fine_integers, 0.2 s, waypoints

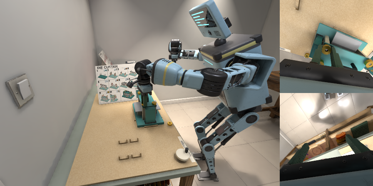R 383 -202 1041, 0 0 -100, 0 100 0, 110. L 601 351 982, 0 -1 -100, 41 -91 1, 25. Base. Camera 539 996 1359, 12 -89 -43, -99 -12 -3
38298,-20241,104097,-6,-31410,-38,11000,60086,35127,98228,30598,6647,24,2517,0,0,0

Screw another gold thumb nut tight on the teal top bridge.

38265,-20218,104104,-3,-31412,-34,11000,60040,35310,98132,31369,-819,100,1321,6,6,-1
